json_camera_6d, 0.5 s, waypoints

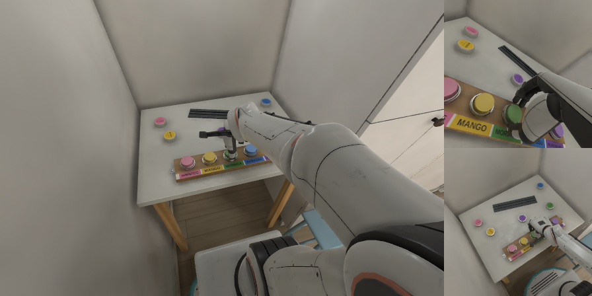R 36 10 751, 0 67 74, -3 -74 67, 50, tips 22 30 177, 34 102 178, 9 102 178, -14 59 84, -31 57 76. Camera 622, 0 -67 -74
{"arm": {"position": [0.036, 0.010, 0.751], "rotation": [-1.000, 0.023, -0.021, -0.031, -0.739, 0.673], "gripper": 0.050, "thumb": [0.022, 0.030, 0.177], "index": [0.034, 0.102, 0.178], "middle": [0.009, 0.102, 0.178], "ring": [-0.014, 0.059, 0.084], "little": [-0.031, 0.057, 0.076]}}

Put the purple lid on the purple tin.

{"arm": {"position": [0.034, -0.012, 0.743], "rotation": [-1.000, 0.023, -0.021, -0.031, -0.739, 0.672], "gripper": 0.065, "thumb": [0.022, 0.024, 0.177], "index": [0.034, 0.109, 0.178], "middle": [0.009, 0.110, 0.178], "ring": [-0.014, 0.059, 0.091], "little": [-0.030, 0.055, 0.083]}}
